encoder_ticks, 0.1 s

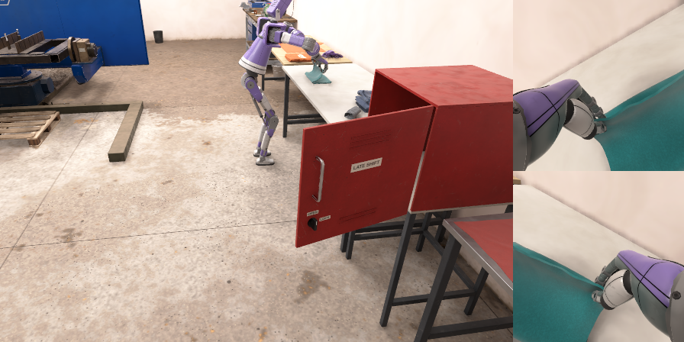R joints 106 50 -109 119 33 -58 94, 495 -123 907, 3 15 -99, 100 -1 3, 0, tips 16 44 122, 21 58 125, 4 55 124, -13 52 122. L joints 106 49 -109 117 33 -57 92, 502 120 907, 3 -14 -99, -100 1 -4, 0, tips 16 -38 124, 22 -54 126, 4 -53 124, -13 -49 121. Torso joints 460. Base. Camera -544 -3246 1742, 12 86 -50, 99 -14 0
3256,2618,810,3400,2421,1388,3112,0,16,44,122,21,58,125,4,55,124,-13,52,122,3259,2606,810,3383,2429,1396,3098,0,16,-38,124,22,-54,126,4,-53,124,-13,-49,121,460,0,0,2048

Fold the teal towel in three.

3278,2588,808,3325,2555,1422,3028,0,17,58,116,20,45,120,5,52,122,-13,53,122,3283,2575,808,3305,2572,1428,3012,0,18,-60,115,20,-41,121,4,-49,123,-13,-49,121,460,0,0,2048
